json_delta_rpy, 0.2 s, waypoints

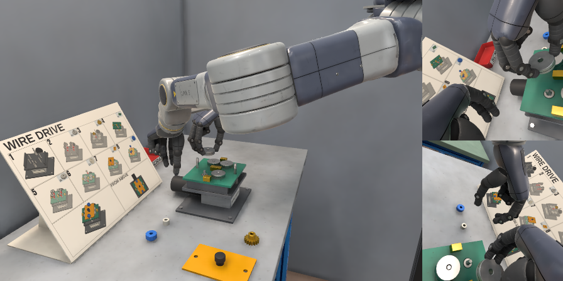R 506 6 168, 0 0 -100, 69 72 0, 30, tips 15 24 124, 24 69 125, 6 71 125, -10 41 57, -22 41 51. L 558 126 158, 0 0 -100, -71 70 0, 41, tips 15 -18 125, 24 -75 126, 6 -75 125, -10 -41 65, -21 -40 59. Base. Camera 194 794 486, 34 -88 -33, -93 -36 0

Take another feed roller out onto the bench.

{"right": {"position": {"x": -2.1, "y": -53.2, "z": 3.3}, "rotation": {"roll": 0.0, "pitch": 0.2, "yaw": 0.0}, "grip": 0.16, "thumb": {"thumb_x": 2.0, "thumb_y": 22.5, "thumb_z": -6.5}, "index": {"index_x": -2.2, "index_y": -11.0, "index_z": -3.0}, "middle": {"middle_x": 0.0, "middle_y": -10.5, "middle_z": -3.5}, "ring": {"ring_x": -0.6, "ring_y": 0.4, "ring_z": -0.2}, "little": {"little_x": 0.4, "little_y": 0.0, "little_z": -0.1}}, "left": {"position": {"x": -14.2, "y": -47.6, "z": 15.8}, "rotation": {"roll": 0.0, "pitch": 0.1, "yaw": -0.4}, "thumb": {"thumb_x": 0.2, "thumb_y": 0.2, "thumb_z": -0.1}, "index": {"index_x": 0.0, "index_y": -0.1, "index_z": 0.0}, "middle": {"middle_x": 0.0, "middle_y": -0.1, "middle_z": 0.0}, "ring": {"ring_x": 0.0, "ring_y": 0.1, "ring_z": 0.0}, "little": {"little_x": -0.1, "little_y": 1.0, "little_z": 0.9}}}
